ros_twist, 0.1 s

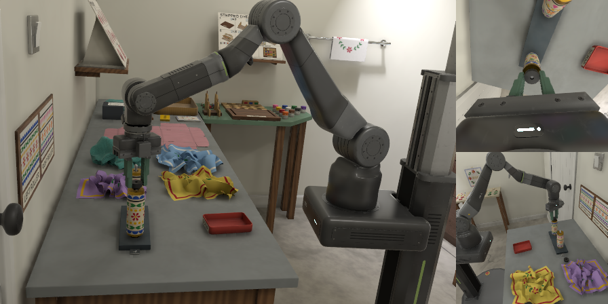R 667 114 169, 0 0 -100, -85 -53 0, 31. Base. Camera 530 1231 592, -8 -96 -28, -100 6 8

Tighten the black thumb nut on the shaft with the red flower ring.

twist: {linear: {x: 0.009, y: -0.003, z: -0.001}, angular: {x: 0.00, y: -0.01, z: -2.28}}
gripper: {position: 0.021}
cmd_vel: {linear: {x: 0.000, y: 0.000}, angular: {z: 0.00}}
